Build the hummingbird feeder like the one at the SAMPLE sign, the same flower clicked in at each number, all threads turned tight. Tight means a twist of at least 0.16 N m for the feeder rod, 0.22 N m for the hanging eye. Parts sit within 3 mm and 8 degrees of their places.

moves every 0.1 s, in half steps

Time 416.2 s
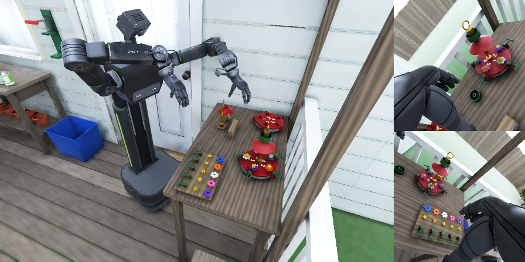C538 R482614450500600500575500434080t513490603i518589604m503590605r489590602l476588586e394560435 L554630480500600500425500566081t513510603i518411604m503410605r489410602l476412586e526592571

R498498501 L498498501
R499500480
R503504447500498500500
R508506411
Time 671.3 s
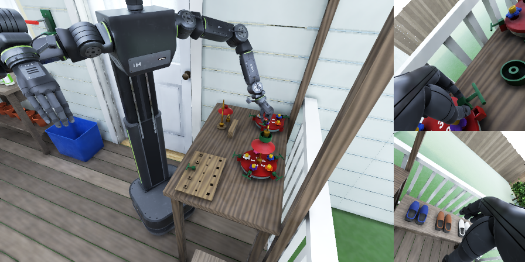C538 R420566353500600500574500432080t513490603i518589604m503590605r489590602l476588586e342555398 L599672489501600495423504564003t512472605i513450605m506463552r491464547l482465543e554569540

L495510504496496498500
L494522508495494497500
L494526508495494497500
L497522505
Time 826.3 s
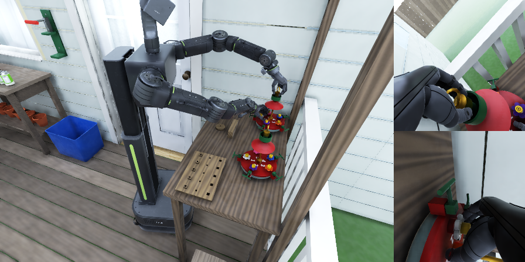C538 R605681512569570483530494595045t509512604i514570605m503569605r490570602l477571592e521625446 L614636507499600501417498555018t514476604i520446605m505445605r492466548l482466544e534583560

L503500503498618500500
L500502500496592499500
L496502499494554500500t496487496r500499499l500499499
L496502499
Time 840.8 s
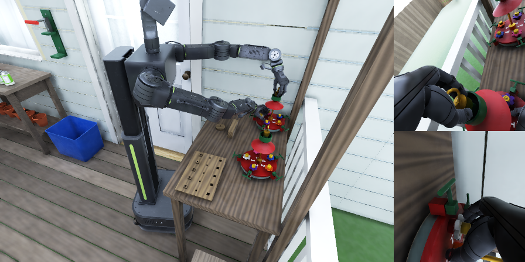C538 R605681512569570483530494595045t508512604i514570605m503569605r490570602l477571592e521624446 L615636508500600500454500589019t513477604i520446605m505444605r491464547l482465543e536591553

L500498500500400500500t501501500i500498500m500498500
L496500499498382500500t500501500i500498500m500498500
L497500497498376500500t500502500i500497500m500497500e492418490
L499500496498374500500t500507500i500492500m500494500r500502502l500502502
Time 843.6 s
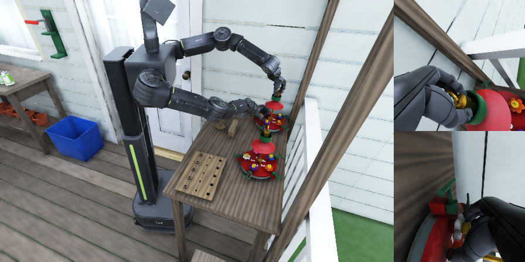C538 R605681512569570483529494595045t508513604i514571605m503570605r490570602l477571592e521624446 L615637507499600501409500459019t514477604i520446605m505445604r492466552l483467547e536573543

L500502502498632500500r500500498l500500498
L500502502498632500500r500500498l500500498
L500500502498630500500
L501500502498628500500r500499498l500499499
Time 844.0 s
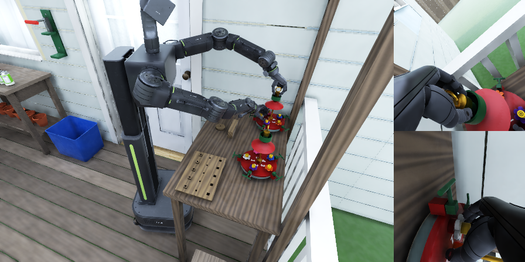C538 R605681512569570483530494595045t508512604i514571605m503569605r490570602l477571592e521624446 L614637507499600501408498538018t513476604i520445605m505445604r492466550l483467544e534579559

L503500503496620499500
L504500501496616499500
L500502500496592499500
L497502497496556499500r499499499l500499499
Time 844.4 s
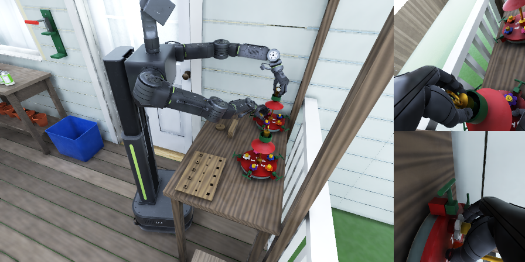C538 R605681512569570483530494595045t508512604i514571605m503569605r490570602l477571592e521624446 L615636508500600501454499589018t514476604i520445605m505446604r492466548l482466544e536591552

L497502497
hold
hold
Lt499489497m500503499r500499499
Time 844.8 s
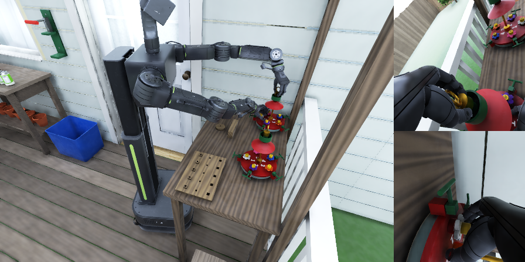C538 R605681512569570483530494595045t508512604i514570605m503569605r490570602l477571592e521624446 L615637508500600500463500593018t514476604i520445605m505446604r491465548l482465543e537592548

L498500500500492500500t499494499i500503500m500501500
Re498500508 L498500500500476500500t501500500i500500501m500501500r500501500e493490535
L500498500500446500500t500501500i500499500m500499500r500501501
L498500500500414500500t500501500i500498500m500498500
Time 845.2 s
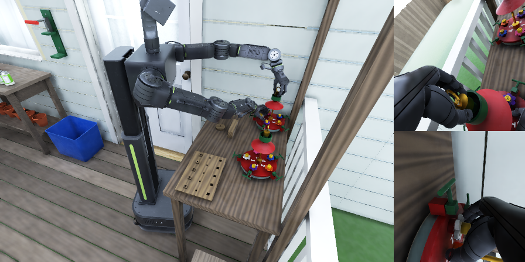C538 R605681512569570483530494595045t508512604i514571605m503569605r490570602l477571592e521624446 L615636508500600501450499586021t513478604i520444606m505445605r491465548l482465543e536590554

L499500498500390500500t501501500i500497500m500498500e482434547
L497500497498378500500t501502500i500497500m500497500
L497500497498374500500t500506500i500494500m500494500r500500502l500500502
L499498498498372500500m500494500r500502503l500501503
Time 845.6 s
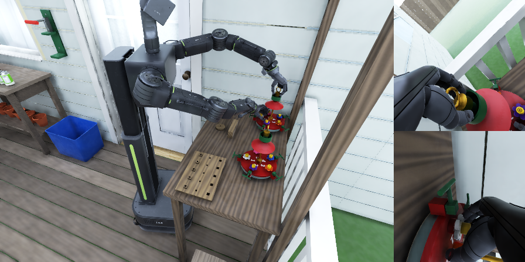C538 R605681512569570483530494595045t508512604i514571605m503569605r490570602l477571592e521624446 L614637508499600501405499532028t513481604i520440606m505441605r492465548l482465543e533577559

L502498499499372498500r500501505l501502503
L504496499500372498500r500500503l500501504
L502498499502372499500r500500502
L500498498502372500500r500500502l500500503
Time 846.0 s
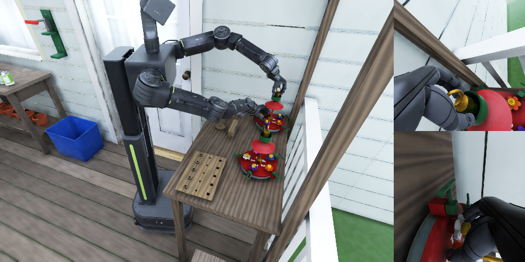C538 R605681512569570483530494595045t508512604i514571605m503569605r490570602l477571592e521624446 L615636508500600499411499455035t513484604i520436606m505437605r492466553l482467548e536574544

L497500497502394500500
L495500497502438500500r500500502
L495502497502474500500
hold
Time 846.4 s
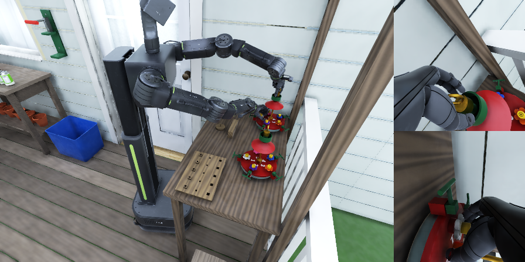C538 R605681512569570483530494595045t508512604i514571605m503569605r490570602l477571592e521624446 L615636508500600500440500420035t513485604i520436606m505437605r492466555l482467550e537579530

hold
hold
Lt500495500i500506499m500505500
L500500500500496500500t500490500m500510500
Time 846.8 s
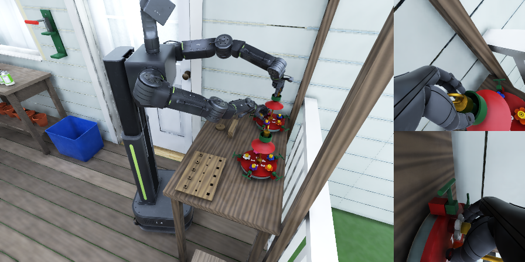C538 R605681512569570483530494595045t508512604i514571605m503569605r490570602l477571592e521624446 L615636508500600500441500419030t513482604i520440605m505440605r492466555l482467550e537580529

Lt500495500i500506500m500504500
L500502500500494500500t500496500i500504500m500504500
L498502500500494500500t500501500i500504500m501500500e498500483
L498500500500494500500t500498500i499500500m500501500e499498481
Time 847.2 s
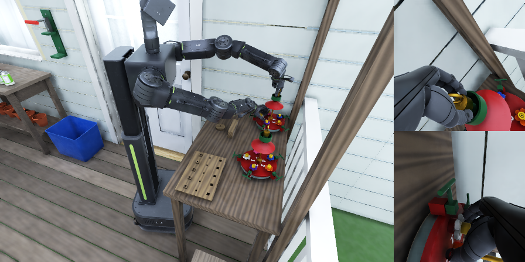C538 R605681512569570483530494595045t508512604i514571605m503569605r490570602l477571592e521624446 L615636508500600500444500417022t513479605i520444605m505444605r492466555l482467550e537580528

L500500500500494500500t500492498i499502499m500503499r500500499l500500499e497500481
L500500500500498500500t501488497i499504499m500505498r500500497l501500498
L500502502500512500500t501488497i499505499m500506498
L500502502500534500500t501488497i499506499m500507498r500500498l501500498
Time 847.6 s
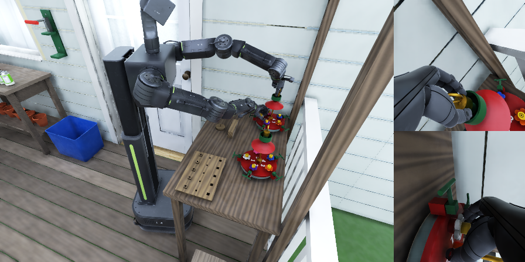C538 R605681512569570483530494595045t508512604i514571605m503569605r490570602l477571592e521624446 L615637507500600500442500419019t513476604i520444605m505444605r492467553l483467548e536579527

L499504504500570502500t501488497r500500498l500500498
L500502502500604502500t501486496i500506498m500507498r500500498l500500498
L498502501500624500500t499486496r500500498l500500498
L498500501498630500500r500500498
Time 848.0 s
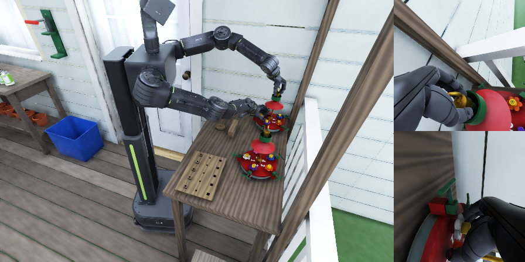C538 R605681512569570483530494595045t508513604i514571605m503569605r490570602l477571592e521624446 L615637507499600501405500468018t515476604i520446605m505445605r492467550l482467545e536573543

L498502501498632500500i499505499r500500498l500499498
L500502500498632500500
L501502502498630500500
L501500502498626500500t498488496m500508497r500499499l500499499
